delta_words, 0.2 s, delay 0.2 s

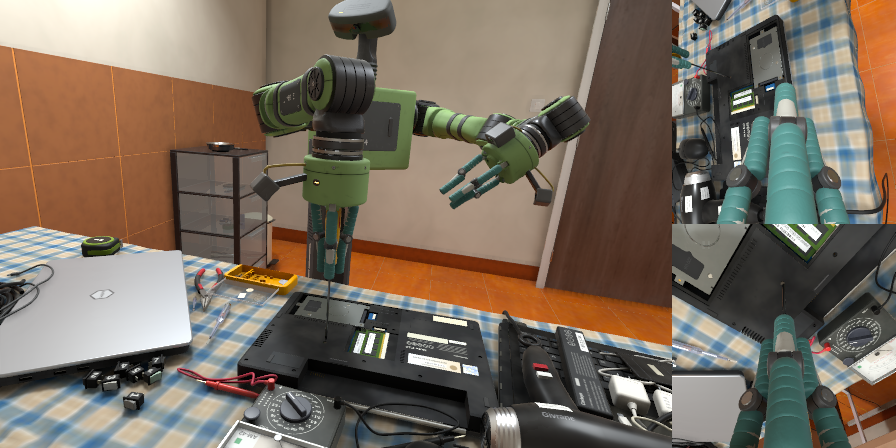R 4 193 475, 0 100 1, 83 1 -55, 13. L 218 122 663, -78 62 -8, 4 17 98, 24. Camera 340, 2 27 96, 100 -6 0

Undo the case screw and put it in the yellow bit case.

R right 0 cw 61 tipleft 1 close 13 L down 1
